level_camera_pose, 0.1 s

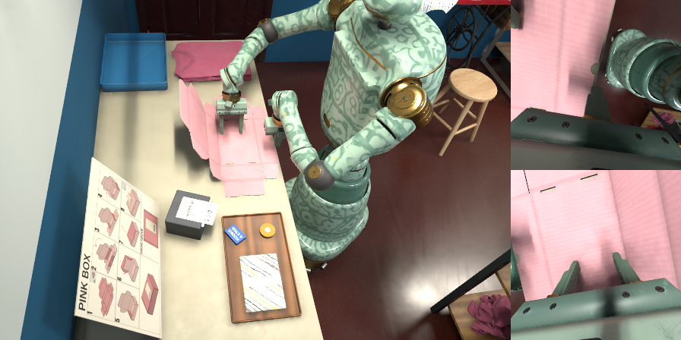R 15 1106 1034, 5 92 -38, -99 0 -14, 61. L 189 1098 978, 2 100 2, 99 -3 15, 0. Base. Camera 1123, 8 79 61, 100 -10 0
R504776508505592462401500486061 L547774494502600502599497515000 B500500500

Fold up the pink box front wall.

R504779508505593463401500486060 L546775494502600502599497515000
